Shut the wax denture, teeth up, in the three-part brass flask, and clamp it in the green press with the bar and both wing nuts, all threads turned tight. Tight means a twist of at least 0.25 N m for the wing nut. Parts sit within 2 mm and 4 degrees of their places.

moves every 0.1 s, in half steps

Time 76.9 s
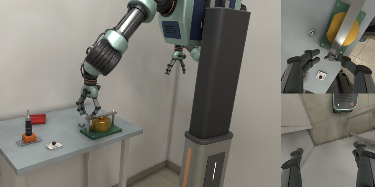C515 R568567673500600500414500449126t500425646i512574647m488574647e604535607 L444603530495600503589506456042t500532645i512473647m488473646e470524455

L512502492499500496500t500501500i500513499m500512500
L511500494499502496500t500494499i500503499m500502499
L509498496498508498500t500477493i500512495m500511496
L506498499498518500500t500497500i500502500m500503500
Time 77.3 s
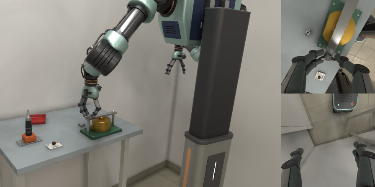C515 R568567672500600500414500449126t500425646i512574647m488574647e604535607 L446603529497600502588504452021t500522643i512485644m488483645e471524454

L504498499500542500500
L503498496500566500500t500493499i500502500m500503500
L503498496500588500500t500475491i500515494m500515494
L505498497500602500500t500464481i500525487m500524488
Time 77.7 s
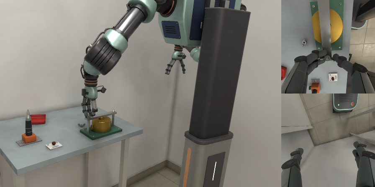C515 R568567672500600500414500449126t500425646i512574647m488574647e604535607 L446603528498600503561503421017t500521644i512489644m488486645e470523454

L503496496502608500500t500464478i500524487m500527486
L501496494500608500500t500475484i500514493
L497496493500610500500t500478488i500507498m500526488
L497496495500610500500t500484493i500502501m500522491
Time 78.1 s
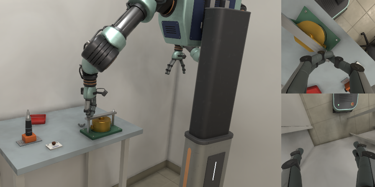C515 R568567672500600500414500449126t500425646i512574647m488574647e604535607 L446603527501600504477504403000t500510640i512504638m488486645e468521453

L497496495500606500500t500489496i500499502m500518493
L496498497500608500500t500493498i500496503m500515495
L496498497500610500500t500497500i500493504m500511496
L496498497500606500500t500500501i500491504m500508497
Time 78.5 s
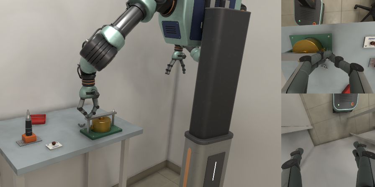C515 R568567672500600500414500449126t500425646i512574647m488574647e604535607 L445603527504600502416504446002t500512642i512499641m488486646e467520453

L496500497500598500500t500502501i500491504m500506498
L496500497500584500500t500503502i500493503m500504499
L498500498500560500500t500504502i500494502m500503499
L498500498500534500500i500498501m500504499
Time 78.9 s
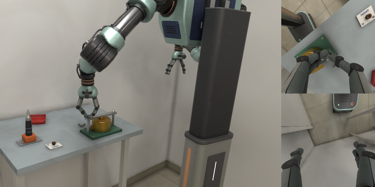C515 R568567672500600500414500449126t500425646i512574647m488574647e604535607 L445603527504600500400504494007t500513643i512491645m488487646e467521454

Li500499501
L500500498500506500500t500504502i500499501m500503500
hold
Lm500502500
Lt500503501m500501499
L498500498t500501500
L498498498m500499500
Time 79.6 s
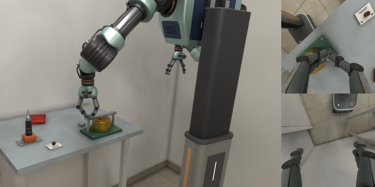C515 R568567672500600500414500449126t500425646i512574647m488574647e604535607 L445603527504600500400504497008t500513643i512490646m488487647e467521454

Lt500503500i500498500m500498500
L500494498t500505501i500496500m500497500
L500484498t500507501i500495500m500495500
L500472500500502502500t500513502i500490500m500489500
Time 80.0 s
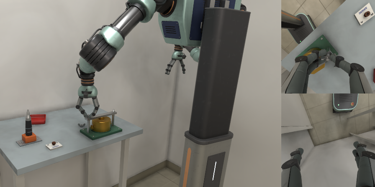C515 R568567673500600500414500449126t500425646i512574647m488574647e604535607 L445603527504600500400504497009t500513643i512488646m488486647e466520454

L500456502500496502500t500515503i500491501m500489500
L499450506500486500500t500513502i500493501m500491499
L493468517500462498500t500503501m500497500
L486488530500436498500t500497500i500498500m500501500
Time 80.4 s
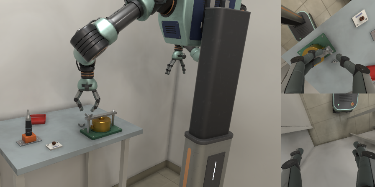C515 R568567672500600500414500449126t500425646i512574647m488574647e604535607 L443595528504600500401504484036t500529646i512478647m488474646e459514454

L482498543500414498500t500495500m500503500
L479502547500400498500
L477514549502396498500
L477530547502396500500
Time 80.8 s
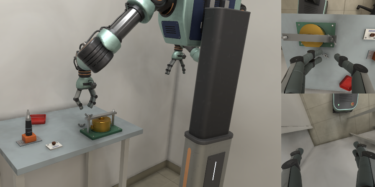C515 R568567673500600500414500449126t500425646i512574647m488574647e604535607 L439596538504600504433505426031t500525646i512477647m488476646e464525462

L479554549502396500500
L479572547502400500500
L482576543502408500500
L485566538502420500500
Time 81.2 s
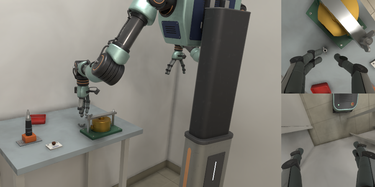C515 R568567672500600500414500449126t500425646i512574647m488574647e604535607 L434610548501600506500506400030t500524646i512477647m488477646e473538477

L489542524502444502500
L494520511502470502500
L498506502500488502500
L500502498
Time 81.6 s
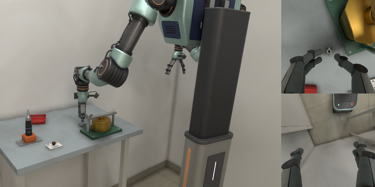C515 R568567673500600500414500449126t500425646i512574647m488574647e604536607 L432616552499600507527507404030t500524646i512477647m488477646e476541483

hold
hold
L502498500
hold
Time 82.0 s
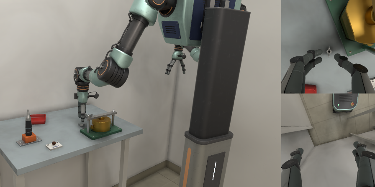C515 R568567673500600500414500449126t500425646i512574647m488574647e604535607 L432616552498600506527507404030t500524646i512477647m488477646e476541483

hold
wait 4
L500504498t500497500i500502500m500501500
L499512496t500492498i500506499m500506499
L499526496502498500500t500496499i500503500m500502500
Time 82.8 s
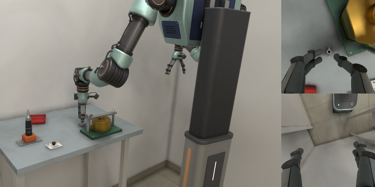C515 R568567673500600500414500449126t500425646i512574647m488574647e604535607 L432618552498600507527507404026t500521645i512479646m488478646e477542484

L499536494t500501500i500499500
L501536496
L503532496
L502520498
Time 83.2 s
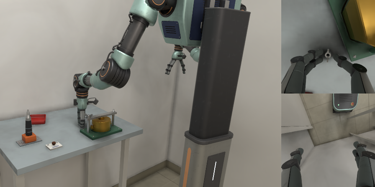C515 R568567672500600500414500449126t500425646i512574647m488574647e604535607 L432625551499600507528507404026t500522645i512479646m488479646e478543486

L500510498
hold
hold
Lt500501501
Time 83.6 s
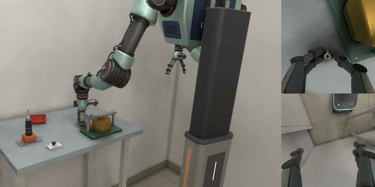C515 R568567672500600500414500449126t500425646i512574647m488574647e604535607 L432626551498600507528507404026t500522645i512478646m488479646e478543487

hold
Lt500498501i500504500m500504500
Lt500496500i500505500
Lt500496500m500504500
Lt500495500i500505500m500504500
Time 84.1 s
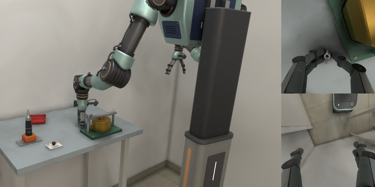C515 R568567672500600500414500449126t500425646i512574647m488574647e604535607 L432626551498600507528507404021t500520645i512482646m488483646e478543487

Li500505500m500504500
Lt500496500i500505500m500504500
Lt500495500i500505500m500504500
Li500505500m500504500
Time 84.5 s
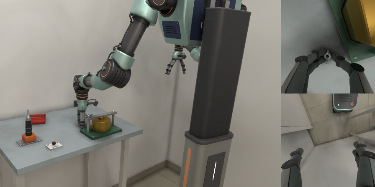C515 R568567672500600500414500449126t500425646i512574647m488574647e604535607 L432626551498600507528507404012t500516645i512488647m488487646e478543487

Lt500496500i500505500m500505500
Lt500501500i500501500m500505500
Lt500496499i500503499m500502499
Lt500490496i500507497m500505497
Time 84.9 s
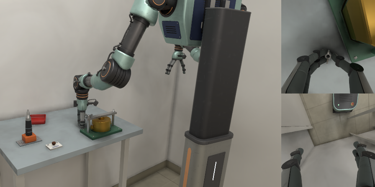C515 R568567672500600500414500449126t500425646i512574647m488574647e604535607 L432626551498600507528507404009t500516645i512490647m488490647e478543487

Lt500484493i500511495m500509495
Lt500484493i500511495m500510495
L502500500i500511495m500511495
L502490500500498500500
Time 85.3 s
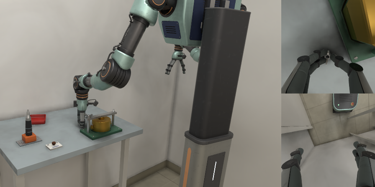C515 R568567673500600500414500449126t500425646i512574647m488574647e604535607 L432626551498600507528507404005t500513644i512492646m488490646e478543487

L508472499500496500500
L528436501500488500500t500488495i500508496m500510496
L557406502500478500500t500491497i500506498m500508497
L591388505500464500500t500490496i500507497
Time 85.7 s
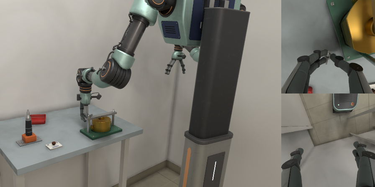C515 R568567673500600500414500449126t500425646i512574647m488574647e604536607 L437615552498600507536507407006t500513645i512492646m488490646e480542481

L617392505500452500500t500488495i500508497m500510496
L629416507500446500500t500486494i500509496m500511495
L626446509500448498500i500510496m500512495
L602478509500458498500t500486494
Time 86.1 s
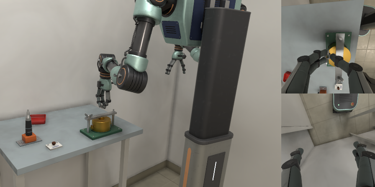C515 R568567672500600500414500449126t500425646i512574647m488574647e604535607 L462597553495600506566508425005t500513645i512492646m488489646e499546478

L578498506500466500500
L542508502498482500500t500488495i500508497m500510496
L516506499t500491496i500506497m500509496
L501504496
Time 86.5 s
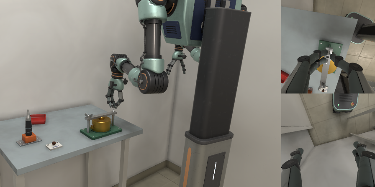C515 R568567673500600500414500449126t500425646i512574647m488574647e604535607 L473597554494600504577507437006t500513645i512492646m488489646e515547483

hold
hold
L502500498500498500500
hold
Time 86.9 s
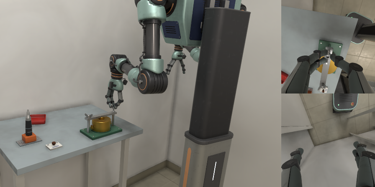C515 R568567673500600500414500449126t500425646i512574647m488574647e604535607 L473598554495600504577507437006t500514645i512492646m488490646e515547483

hold
L500502500
L500508500
L500514498
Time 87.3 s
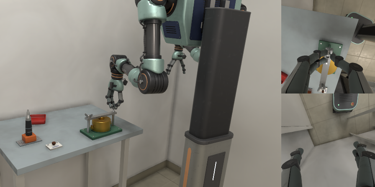C515 R568567673500600500414500449126t500425646i512574647m488574647e604535607 L473599555495600504577507437006t500514645i512492646m488490646e515547483

L502516498
L502512498
L500508498502504500500
L500502498502526500500
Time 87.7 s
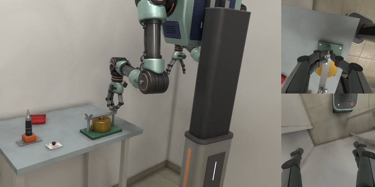C515 R568567673500600500414500449126t500425646i512574647m488574647e604535607 L473602554495600505577507436006t500514645i512492646m488490646e516547483

L500500498500546500500
L500500498500554500500t500489496
L500498498500550500500t500488495i500507497m500509496
L500498498500530500500t500487494i500508497m500511496
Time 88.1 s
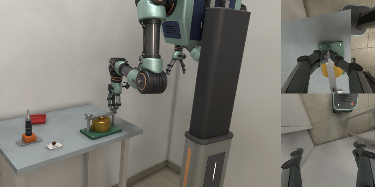C515 R568567673500600500414500449126t500425646i512574647m488574647e604535607 L473602554497600506551507414006t500514645i512492646m488490646e514547481

L500500498500510500500t500486494i500509497
Lm500512495
Li500510496
L500500498500502500500t500489495i500507497m500509496
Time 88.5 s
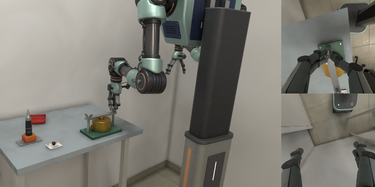C515 R568567673500600500414500449126t500425646i512574647m488574647e604535607 L473602554497600506547507412005t500513645i512492646m488490646e513547481

L500500498500512500500t500496499i500502499m500503499
L500500498500524500500t500501500i500499500m500499500
L500500498500532500500t500502500i500498500m500498500
L500498498500536500500t500503500i500497500m500497500
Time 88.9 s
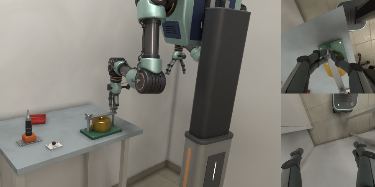C515 R568567673500600500414500449126t500425646i512574647m488574647e604535607 L473602554498600507533507406009t500515645i512490646m488488646e512547480

L498494500500534500500t500504500i500496500m500496500
L498492502500530500500t500513500i500484500m500486500
L491492506t500515500i500480500m500483500
L481494513t500511500i500485500
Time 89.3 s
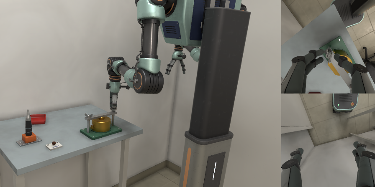C515 R568567673500600500414500449126t500425646i512574647m488574647e604535607 L472601555499600507514507401026t500524645i512481647m488480646e510547481

L474498520500498500500
L471498527500496500500
L480498533500496500500
L493498537502496500500
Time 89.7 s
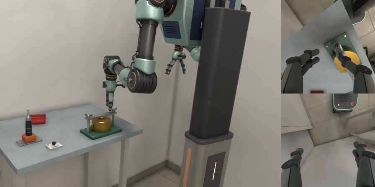C515 R568567673500600500414500449126t500425646i512574647m488574647e604535607 L467601560499600506516507401046t500533646i512470647m488470646e505549487

L512498535502496500500
L526498527500496500500t500496500
L536498513500496500500
L545500498500494498500
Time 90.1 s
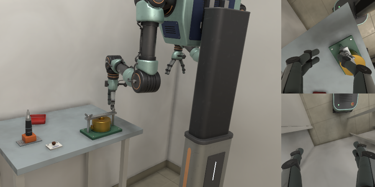C515 R567567673500600500414500449126t500425646i512574647m488574647e604535607 L469601566499600507518507402045t500532646i512470647m488470646e511549494

L540500481502494500500t500498500
L530500467500494500500
L514500458500494500500t500503500
L496502457500494498500t500505500
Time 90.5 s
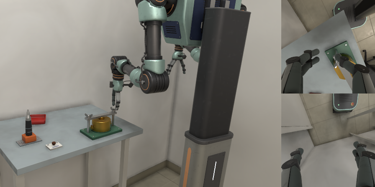C515 R568568673500600500414500449126t500425646i512574647m488574647e604536607 L475600563499600507521507402040t500526645i512470647m488470646e517548489

L476502463t500506500
L464502475500496500500t500506501
L459500492500496500500t500505501
L461500511500496500500
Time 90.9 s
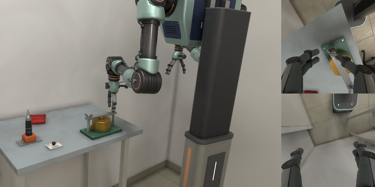C515 R568567672500600500414500449126t500425646i512574647m488574647e604535607 L469601557499600507525507403047t500533646i512470647m488470646e508548483

L473498526500496500500
L488498534500496502500
L506498536500496502500t500497500
L521498530500496500500t500495499
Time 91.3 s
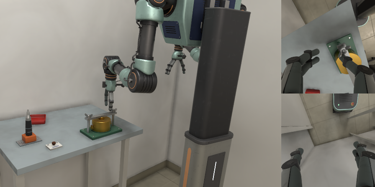C515 R568567673500600500414500449126t500425646i512574647m488574647e604535607 L466601563498600506527507404050t500537646i512470647m488470646e506549490

L533498518502496498500t500494499
L544500504502494498500t500495499
L543500486500494500500
L538500472500494500500
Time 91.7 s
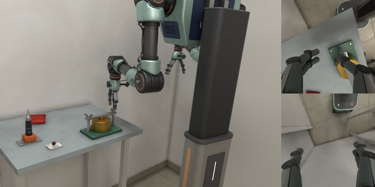C515 R568567673500600500414500449126t500425646i512574647m488574647e604536607 L472601565498600507530508405042t500528645i512470647m488470646e514549493

L521500461t500502501
L502502456500494500500t500504501
L481502460t500505501
L467502468498496500500t500506501
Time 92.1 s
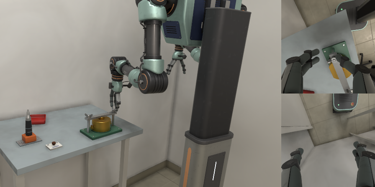C515 R568567673500600500414500449126t500425646i512574647m488574647e604535607 L473601559498600507533508406042t500529645i512470647m488470646e514548485

L462500485498496500500t500505501
L461500503500496500500t500503501
L468500519500496500500
L478500531500496500500
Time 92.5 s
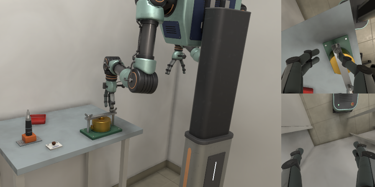C515 R568567672500600500414500449126t500425646i512574647m488574647e604535607 L466601559498600506536507407049t500536646i512470647m488470646e505548485

L497498536500496500500t500497500
L512498533502496500500
L528498524502496500500t500494499
L543500512500496500500t500495499
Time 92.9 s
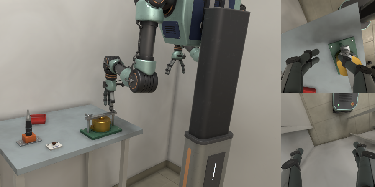C515 R567567672500600500414500449126t500425646i512574647m488574647e604535607 L466601565497600507538507408046t500533646i512470647m488470646e508549492

L546500494500494500500t500497499
L540500479
L527500464500494498500
L510500457500494500500t500504500
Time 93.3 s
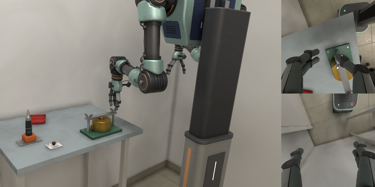C515 R568568673500600500414500449126t500425646i512574647m488574647e604536607 L474601563497600507541507409040t500527645i512470647m488470646e516549490

L490502457500494500500t500505501
L474502463t500506501
L464502477500496500500t500505501
L460500495500496500500t500504501
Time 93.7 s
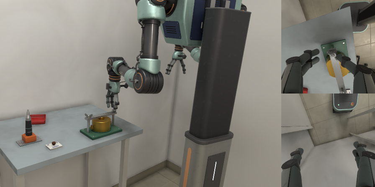C515 R568567673500600500414500449126t500425646i512574647m488574647e604535607 L471601557497600507544508410045t500532645i512470647m488470646e509548483

L463500512500496500500
L473498526500496500500
L490500533500496500500t500497499
L506498536500496500500t500495499
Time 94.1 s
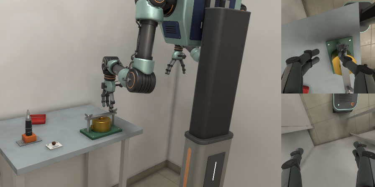C515 R568567672500600500414500449126t500425646i512574647m488574647e604535607 L464602560497600507547507412050t500537646i512470647m488470646e504549487

L521498528t500494499
L537498519500496500500t500494499
L546498502500494500500t500496500
L543498486500494500500
